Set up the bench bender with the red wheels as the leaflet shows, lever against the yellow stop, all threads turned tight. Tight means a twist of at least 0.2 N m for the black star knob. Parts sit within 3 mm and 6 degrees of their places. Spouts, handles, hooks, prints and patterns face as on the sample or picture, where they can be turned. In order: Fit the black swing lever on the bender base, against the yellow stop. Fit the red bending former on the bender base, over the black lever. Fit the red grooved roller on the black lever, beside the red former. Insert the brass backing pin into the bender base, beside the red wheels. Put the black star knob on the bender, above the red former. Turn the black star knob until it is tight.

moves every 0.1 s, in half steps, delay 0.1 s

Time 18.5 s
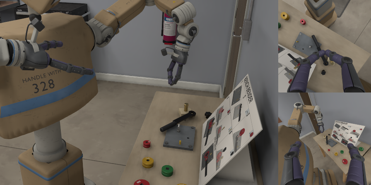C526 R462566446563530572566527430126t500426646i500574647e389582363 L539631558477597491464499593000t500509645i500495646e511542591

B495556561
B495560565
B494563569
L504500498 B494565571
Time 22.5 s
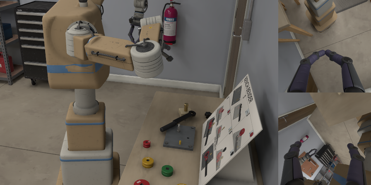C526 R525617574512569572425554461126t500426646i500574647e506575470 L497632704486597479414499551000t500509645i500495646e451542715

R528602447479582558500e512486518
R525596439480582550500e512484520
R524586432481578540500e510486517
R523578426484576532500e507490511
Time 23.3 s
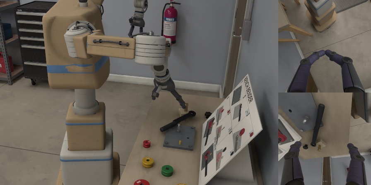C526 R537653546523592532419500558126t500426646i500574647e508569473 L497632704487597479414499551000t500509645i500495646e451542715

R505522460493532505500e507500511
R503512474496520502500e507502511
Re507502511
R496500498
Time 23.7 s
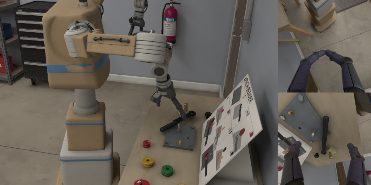C526 R539658538525594523432500574126t500426646i500574647e508568474 L497632704487597479414499551000t500509645i500495646e451542715

R496500500500500500500
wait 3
R494498497
R492498497
hold
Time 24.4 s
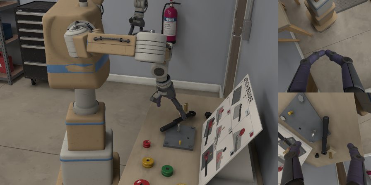C526 R538658538525594523432500574126t500426646i500574647e508568474 L497632704487597479414499551000t500509645i500495646e451542715

hold
hold
R494508497509500491500t500512500i500488500
R492518497518500480500
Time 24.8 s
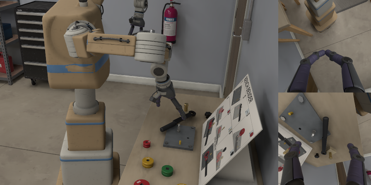C526 R538658538526593524432500573126t500426646i500573647e508568473 L497632704487597479414499551000t500509645i500495646e451542715

R490526497525500475500t500511499i500489499
R490528497527500473500t500507499i500490499
R493524495525500473500t500506500i500489500
R495518495521502476500t500506500i500488500
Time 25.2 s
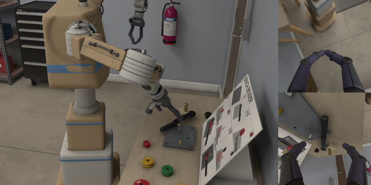C526 R537663539542582539432499573099t500441646i500557646e499579461 L497632704487597479414499551000t500509645i500495646e451542715

R496510496512502485500t500506500i500488500
R496504498t500507500i500488500
Rt500507500i500488500
Rt500508500i500488500
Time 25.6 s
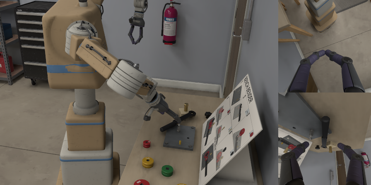C526 R537665538549575544433500574077t500449646i500543647e491587455 L497632704487597479414499551000t500509645i500495646e451542715

Rt500508500i500488500
Rt500508500i500488500
Rt500508500i500495500
Rt500511500i500495500
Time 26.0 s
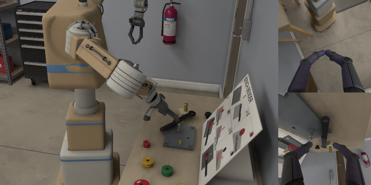C526 R537665538549575545433500574054t500459646i500529647e491587455 L497632704487597479414499551000t500509645i500495646e451542715

Rt500512500i500496500
Rt500512500
Rt500507499i500487497
Rt500504500i500499500
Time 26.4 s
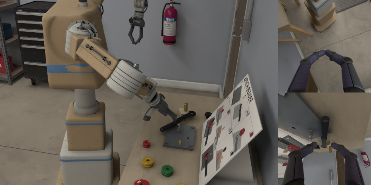C526 R537665538549575545433500574035t500473646i500525647e491587455 L497632704487597479414499551000t500509645i500495646e451542715

hold
hold
R496504500
R496508500
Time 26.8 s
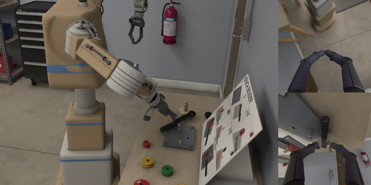C526 R537665538549575545433500574032t500475646i500524647e491587455 L497632704487597479414499551000t500509645i500495646e451542715

R498510498502500498500
R498512498
R496512500
R496510500 Lt500497499
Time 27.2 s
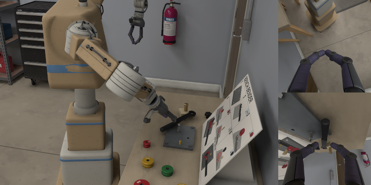C526 R537667538550574545433500574032t500475646i500524647e491588455 L497632704487597479414499551000t500509645i500495646e451542715

R498512500
R498512500500498498500
R496510500
R496510498
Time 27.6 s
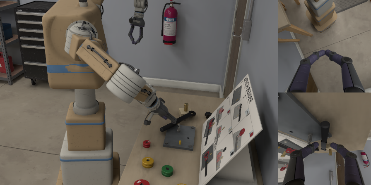C526 R538670538550574546432500573032t500475646i500524647e491590456 L497632704487597479414499551000t500508645i500495646e451542715

R496510498
R498510500
R498510500 Lt500498499
R496512500
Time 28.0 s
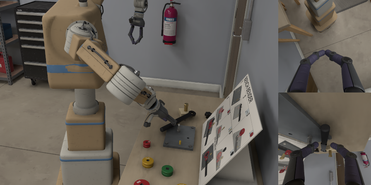C526 R538672538550574546432500573032t500475646i500524647e491592456 L497632704487597479414499551000t500508645i500495646e451542715

R496512500
R496510500
R496510500
R496510498
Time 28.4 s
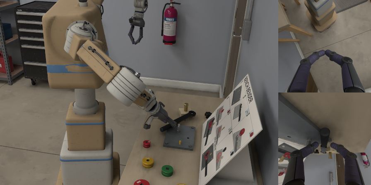C526 R537674538550574546432500573032t500475646i500524647e491593457 L497632704487597479414499551000t500509645i500495646e451542715

R496510498
R496510500
hold
hold
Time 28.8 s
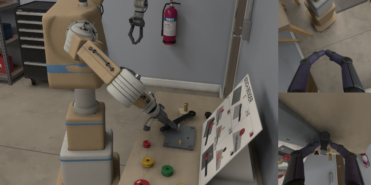C526 R537677539550574546432500573032t500475646i500524647e491594457 L497632704487597479414499551000t500509645i500495646e451542715

R498500498
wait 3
Rt500505500i500495500
hold
Rt500505500i500495500
Rt500505500i500495500
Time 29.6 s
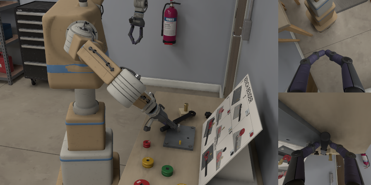C526 R538677538550574546432500573025t500479646i500521647e491595457 L497632704487597479414499551000t500509645i500495646e451542715

Rt500505500i500495500
Rt500505500i500495500
Rt500504499i500494498
Rt500516492i500476488
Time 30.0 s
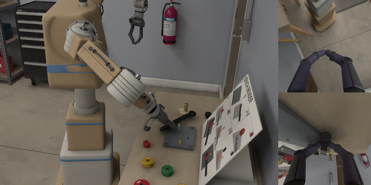C526 R538677538550574546432500573017t500483646i500517647e491595457 L497632704487597479414499551000t500509645i500495646e451542715

Rt500527485i500461476
Rt500530482i500457471
R496496500i500457471
R496490500t500529483e515488508
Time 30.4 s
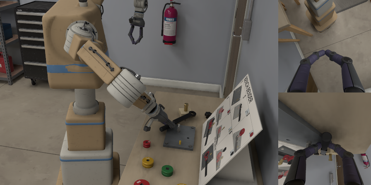C526 R538677538550574546432500573013t500486645i500516646e491595457 L497632704487597479414499551000t500509645i500495646e451542715

R496478500
R496468500
R498460500
R498458500
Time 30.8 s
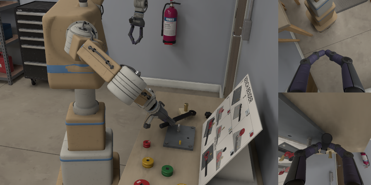C526 R537672538550574546432500574013t500486645i500516646e491592456 L497632704486597479414499551000t500509645i500495646e451542715

R496460498
R496464498
R498474500
R498488500
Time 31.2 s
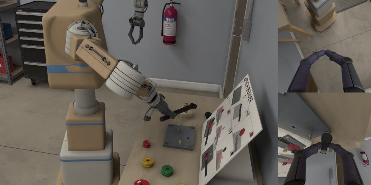C526 R537664538550574546432500573013t500486645i500516646e490587455 L497632704487597479414499551000t500509645i500495646e451542715

hold
hold
hold
hold
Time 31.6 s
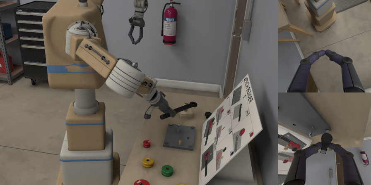C526 R538662538550574546432500573013t500486645i500516646e491586454 L497632704487597479414499551000t500509645i500495646e451542715

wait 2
R496486502507508511500
R494470501514514522500
R490464503515516526500
R489466505515516526500
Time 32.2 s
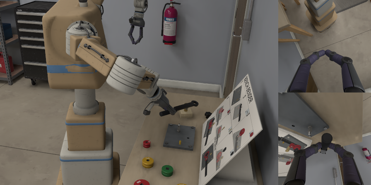C526 R537658539545576547438489578013t500486645i500516646e491583454 L497632704487597479414499551000t500509645i500495646e451542715

R489468505515518528500
R489470505515518528500
R491472507515518526500
R491474509515518526500e515480512
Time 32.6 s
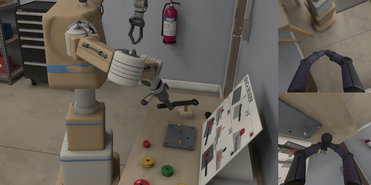C526 R535652540536578551453468582013t500486645i500516646e491578454 L497632704487597479414499551000t500509645i500495646e451542715

R489476509515516528500
R489476509517516528500
R489478509517518526500
R489480509515518526500
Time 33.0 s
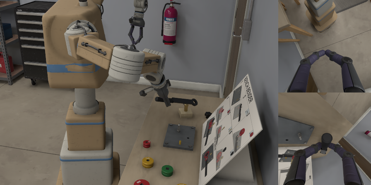C526 R533647543526578556473450582013t500486645i500516646e491574454 L497632704487597479414499551000t500509645i500495646e451542715

R489482509515518526500
R489482511515518528500
R489484511515516528500
R489486509515516526500
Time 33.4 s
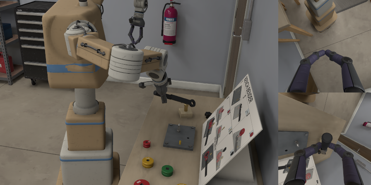C526 R531643545519576562496438578013t500486645i500516646e491573454 L497632704487597479414499551000t500509645i500495646e451542715

R491486509517518526500
R491486511517518526500
R489488509515518526500
R489490509515518526500
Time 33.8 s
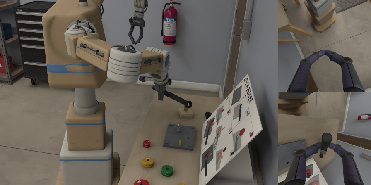C526 R529640548512572569520430569013t500486645i500516646e490574453 L497632704487597479414499551000t500509645i500495646e451542715

R491490511515516526500
R491492509515516526500
R489492509517518526500
R489494509517518526500
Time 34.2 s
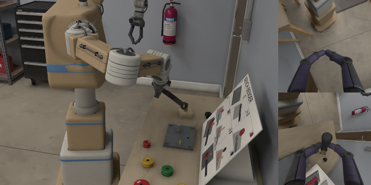C526 R528638550508565575543429557013t500486645i500516646e489576453 L497632704487597479414499551000t500509645i500495646e451542715

R491494509515516526500
R493494511515518528500e509508507
R491496511515518526500e511508507
R491498509515516526500
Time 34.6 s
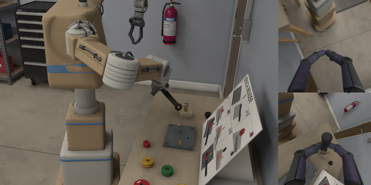C526 R526637553506557582564435541013t500486645i500516646e487579452 L497632704486597479414499551000t500509645i500495646e451542715

R491498507517518526500
R491500507517518526500
R493500507515516526500
R493500509515518526500t500528484i500456470
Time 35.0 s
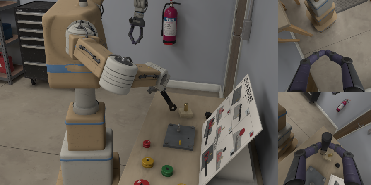C526 R525636555506548587580445524013t500486645i500516646e486581451 L497632704487597479414499551000t500509645i500495646e451542715

R493500509515518526500
R493502507515518526500
R493504505517518528500
R493504505517518528500
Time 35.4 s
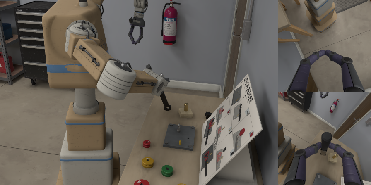C526 R525636557510540591592461507013t500486645i500516646e484585450 L497632704487597479414499551000t500509645i500495646e451542715

R495506505515518526500
R498506504515518526500
R498506504515518526500
R498508502515518526500
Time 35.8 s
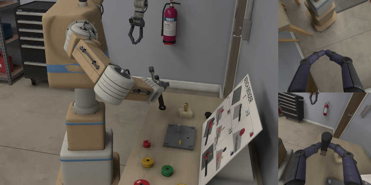C526 R525638558515531594598482490013t500486645i500516646e483589450 L497632704487597479414499551000t500509645i500495646e451542715

R498508502515516524500
R500508500514512520500
R498504500507508511500
hold
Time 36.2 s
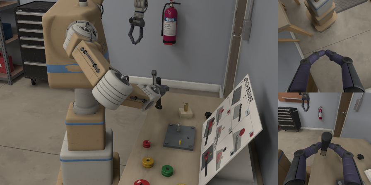C526 R525639559521524595598499479013t500486645i500516646e482593450 L497632704487597479414499551000t500509645i500495646e451542715

hold
hold
R497510488494500501500
R497522477490500503500
R495526473488500503500
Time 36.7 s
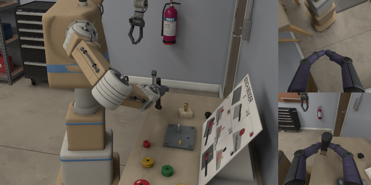C526 R525640558521526594598500478013t500486645i500516646e481593450 L497632704487597479414499551000t500509645i500495646e451542715

R495526473486498502500
R495524473484498502500
R493526473484500502500
R493528473481500504500e514488504
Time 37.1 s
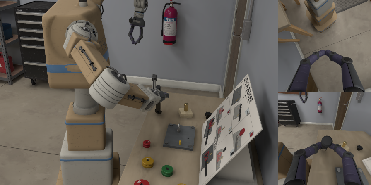C526 R525646552520536591598500479013t500486645i500516646e479591449 L497632704487597479414499551000t500509645i500495646e451542715

R493528475481500504500
R493526475479498504500
R491526475479498504500
R493524475479500504500
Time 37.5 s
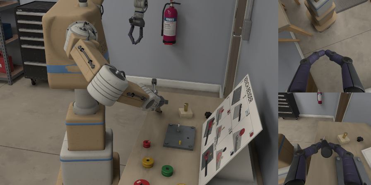C526 R524652546518548586598500479013t500486645i500516646e478588448 L497632704487597479414499551000t500509645i500495646e451542715

R493526475477500505500
R493528477477500505500
R492530481477500503500
R492530481475498503500
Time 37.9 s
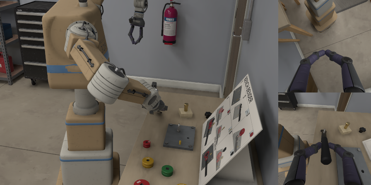C526 R523659541516561577598500479013t500486645i500516646e479587447 L497632704487597479414499551000t500509645i500495646e451542715

R494532483475498505500
R496534485475500505500
R495534487477500505500
R493534489477498503500
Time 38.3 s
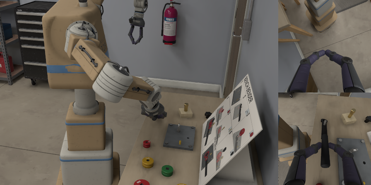C526 R522666537514574566598500480013t500486645i500516646e482587449 L497632704487597479414499551000t500509645i500495646e451542715

R495534491475498503500
R495536493475500505500
R496534496477500505500e552502538
R496528498481500504500e546504538
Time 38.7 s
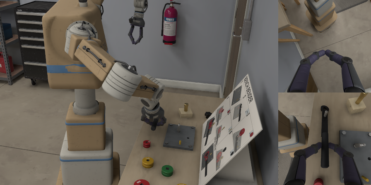C526 R521674535511584553598500481013t500486645i500516646e489588454 L497632704487597479414499551000t500509645i500495646e451542715

R496520498486500502500e537500530
R496512498492500501500
hold
hold
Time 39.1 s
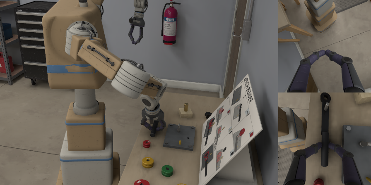C526 R521679534509589545598500481013t500486645i500516646e494588458 L497632704487597479414499551000t500509645i500495646e451542715

Rt500522489i500465479
Rt500508497i500487495
Rt500499500i500501500
Rt500497500i500503500
Rt500496500i500504500
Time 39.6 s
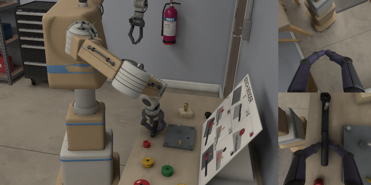C526 R521679534509589545598500481017t500484645i500517646e495588458 L497632704487597479414499551000t500509645i500495646e451542715

Rt500491500i500508500
R496500500
Ri500505500
hold
